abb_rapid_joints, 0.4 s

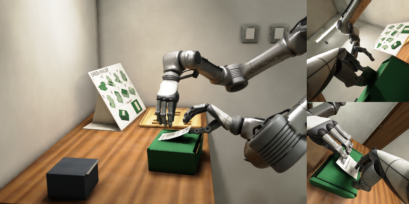R joints 44 33 -37 103 70 -77 -20, 627 -68 126, 0 0 -100, 22 98 0, 37, tips 14 24 134, 25 78 135, 6 77 135, -12 78 131. L joints 44 30 -95 105 -60 -83 90, 554 -14 126, 89 -2 -45, -40 40 -82, 22, tips 15 -31 134, 25 -70 135, 6 -69 135, -11 -70 132. Torso joints 779. Base. Camera 538 1118 463, 12 -97 -22, -99 -12 -1
T_ROB_R: MoveAbsJ [44.3,32.7,-37.2,102.9,69.5,-76.9,-20.2], vmax, fine, tool0;
T_ROB_R: g_MoveTo 37.5;
T_ROB_R: Set_thumb [14.2,23.7,133.9];
T_ROB_R: Set_index [25.1,77.7,135.0];
T_ROB_R: Set_middle [6.4,77.0,135.1];
T_ROB_R: Set_ring [-11.5,78.3,131.3];
T_ROB_L: MoveAbsJ [43.8,30.4,-94.7,104.7,-59.9,-83.0,89.7], vmax, fine, tool0;
T_ROB_L: g_MoveTo 22.4;
T_ROB_L: Set_thumb [15.3,-30.9,134.4];
T_ROB_L: Set_index [24.9,-69.7,135.2];
T_ROB_L: Set_middle [6.3,-69.3,135.3];
T_ROB_L: Set_ring [-11.2,-70.2,131.6];
Set_torso [779.0];
Set_base [0.0,0.0,0.0];

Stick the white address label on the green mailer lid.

T_ROB_R: MoveAbsJ [45.9,26.7,-41.2,96.2,65.2,-73.5,-20.4], vmax, fine, tool0;
T_ROB_R: g_MoveTo 37.2;
T_ROB_R: Set_thumb [14.4,24.0,134.0];
T_ROB_R: Set_index [25.3,77.1,135.2];
T_ROB_R: Set_middle [6.4,76.7,135.0];
T_ROB_L: MoveAbsJ [42.2,29.6,-95.3,101.9,-61.7,-82.4,91.7], vmax, fine, tool0;
T_ROB_L: g_MoveTo 22.5;
T_ROB_L: Set_thumb [15.1,-30.9,134.3];
T_ROB_L: Set_index [24.5,-69.7,135.2];
T_ROB_L: Set_middle [6.0,-68.8,135.4];
T_ROB_L: Set_ring [-11.2,-69.7,131.6];
Set_base [0.1,0.0,0.0];
